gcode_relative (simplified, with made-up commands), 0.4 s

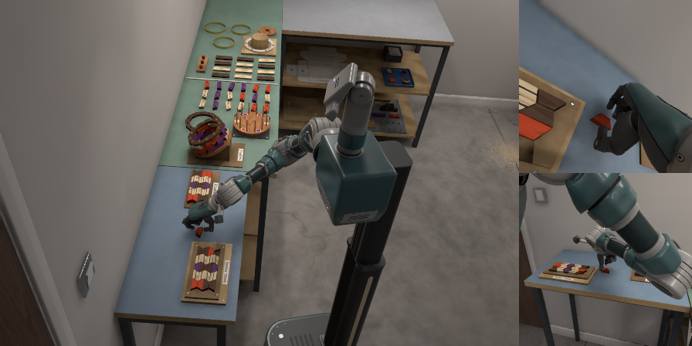R 461 -218 26, 2 -1 -100, 95 -33 2, 19, tips 17 23 106, 17 70 107, 6 44 74, -10 41 65, -21 39 59. Base. Camera 570 1023 1433, -18 -72 -67, -98 20 5

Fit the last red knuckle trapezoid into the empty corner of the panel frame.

G91 G1 X0.8 Y-3.3 Z-1.0 A-0.1 B0.2 C-0.1 S18.7
M100 (ring) 0.0 -1.1 0.6
